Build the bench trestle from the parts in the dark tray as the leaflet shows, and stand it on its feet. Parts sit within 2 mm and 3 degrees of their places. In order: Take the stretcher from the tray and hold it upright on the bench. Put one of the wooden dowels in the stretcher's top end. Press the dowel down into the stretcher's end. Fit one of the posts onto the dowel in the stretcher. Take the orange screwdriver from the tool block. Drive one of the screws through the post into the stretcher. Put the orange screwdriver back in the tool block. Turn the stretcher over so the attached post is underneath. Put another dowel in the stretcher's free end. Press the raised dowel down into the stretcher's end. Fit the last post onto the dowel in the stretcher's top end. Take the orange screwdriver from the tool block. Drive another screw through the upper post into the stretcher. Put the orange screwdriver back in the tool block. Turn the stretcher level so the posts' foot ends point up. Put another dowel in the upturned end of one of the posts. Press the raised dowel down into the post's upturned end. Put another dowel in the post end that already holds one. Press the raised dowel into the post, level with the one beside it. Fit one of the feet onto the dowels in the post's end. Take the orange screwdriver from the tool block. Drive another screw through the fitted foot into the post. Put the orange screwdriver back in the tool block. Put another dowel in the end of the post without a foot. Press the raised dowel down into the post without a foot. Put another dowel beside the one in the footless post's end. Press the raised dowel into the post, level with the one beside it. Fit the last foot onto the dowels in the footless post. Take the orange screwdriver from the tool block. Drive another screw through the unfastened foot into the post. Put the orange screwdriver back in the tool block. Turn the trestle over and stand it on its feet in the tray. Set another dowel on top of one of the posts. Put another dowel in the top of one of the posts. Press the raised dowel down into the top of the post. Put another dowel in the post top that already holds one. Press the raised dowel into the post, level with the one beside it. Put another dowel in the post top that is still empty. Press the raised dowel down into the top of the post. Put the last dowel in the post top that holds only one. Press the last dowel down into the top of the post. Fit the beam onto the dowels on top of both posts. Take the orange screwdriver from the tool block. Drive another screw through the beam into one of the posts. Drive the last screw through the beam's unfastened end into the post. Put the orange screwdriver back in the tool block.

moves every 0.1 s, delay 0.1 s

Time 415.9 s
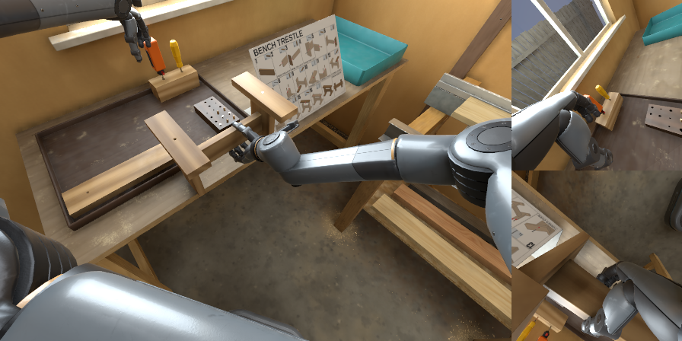C553 R485624380436502577502600500063t516511624i527590625m506591625r483592621e575554298 L416581422499600500508500400061t517492623i527414625m506414624r484414621e401523309

R504496489i501469497m497479497r495492500 L505499490500501500500 B512500508
R503497487499501501500i501469497m497479497r495492500 L506498490500502500500 B513500508
R504498487499502502500i501469497m497479497r495492500 L507499490 B513500508
R505497486499502502500t509545487i501469497m497479497r495492500 L509499490500502500500 B513500509
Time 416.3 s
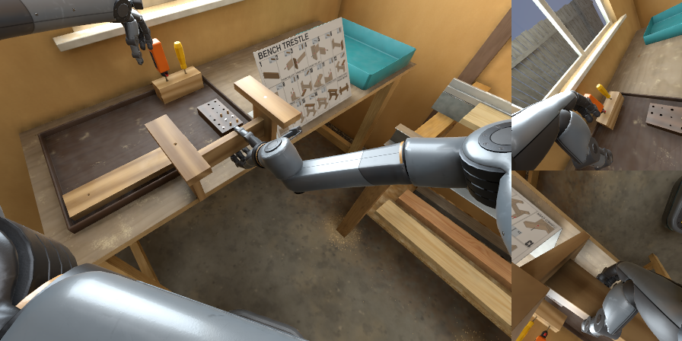C553 R487624376437502578503600499063t516511624i528590625m506591625r483592621e578553297 L419581419499600500505500400061t517492623i527414625m506414624r484414621e399523307

R505497486499502501500i501469497m497479497r495492500 L508499489 B514500510
R504497484i501469496m497479496r495492500 L507498488500501500500 B515500510
R504497484499501501500i501469496m497479496r495492500 L507499488500502500500 B515500511
R505498484499502502500i501469496m497479496r495492500 L508499488500502500500 B516500511
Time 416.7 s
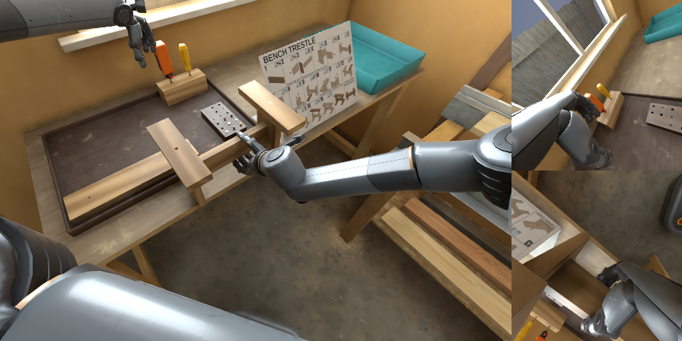C553 R489624370439502579503600499063t517511624i528590625m506591625r483591621e581552296 L422581415499600500503500400061t517492623i527414625m506414624r484414621e396522304

R506497484i501469497m497479497r495492500 L509499487500502500500 B516500511
R505497483500502501500i501469497m497480497r495492500 L510499487500502500500 B517500511
R506497483500502501500t507545487i501469497m497480497r495492500 L510499488500502500500 B517500511
R505498482499502501500i501469497m497480497r495492500 L509499487500502500500 B517500512
